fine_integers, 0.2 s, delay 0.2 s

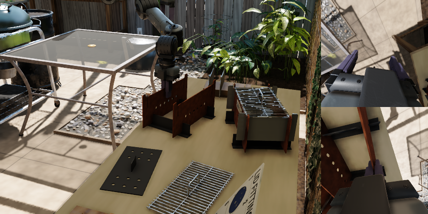R 9 -630 104, 0 0 -100, -42 91 0, 7. L 450 111 276, 0 0 -100, 0 -100 0, 94. Base. Camera -711 -1831 661, 46 79 -40, 87 -50 0
887,-62957,10357,6818,-30651,-18,742,44955,11123,27637,-31412,1,2,9400,0,0,0

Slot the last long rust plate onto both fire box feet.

888,-62957,10257,6815,-30634,-30,2942,44974,11080,27650,-31416,0,-1,9400,-19,-9,-3
